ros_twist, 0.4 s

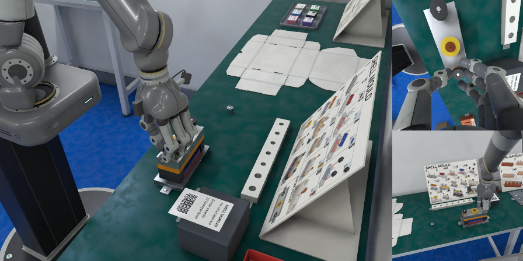R 481 11 114, 8 -2 -100, 97 -24 8, 25, tips 0 -24 176, 30 11 175, 0 25 179, -30 12 175. Camera 870 -524 670, -40 68 -61, 88 47 -5

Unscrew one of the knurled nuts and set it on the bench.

twist: {linear: {x: 0.000, y: -0.001, z: 0.000}, angular: {x: -0.01, y: 0.01, z: 1.66}}
gripper: {position: 0.009}
thumb: {thumb_x: 0.000, thumb_y: 0.003, thumb_z: -0.002}
index: {index_x: 0.000, index_y: 0.000, index_z: 0.000}
middle: {middle_x: 0.000, middle_y: -0.005, middle_z: 0.001}
ring: {ring_x: 0.000, ring_y: 0.000, ring_z: 0.000}
